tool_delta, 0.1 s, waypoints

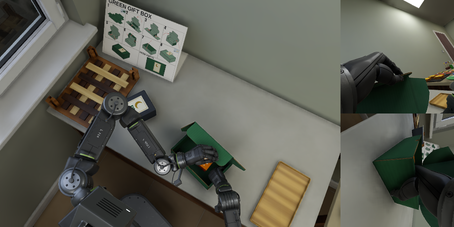R 220 1295 234, 42 82 38, -70 4 71, 4, tips 12 27 105, 19 43 106, 4 44 105, -12 43 102, -24 42 92. L 173 1087 257, 92 39 -1, -37 86 -34, 0, tips 12 -31 105, 17 -40 105, 7 -44 105, -11 -48 103, -23 -46 93. Base. Camera 1316, 0 93 38, 100 0 0

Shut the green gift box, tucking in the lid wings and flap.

R499500503500499501496t504533484i497485493m500498499r502492496l503497499 L491485510498502497501t504467483i499517491m497508496r500506498l500506498 B500500500
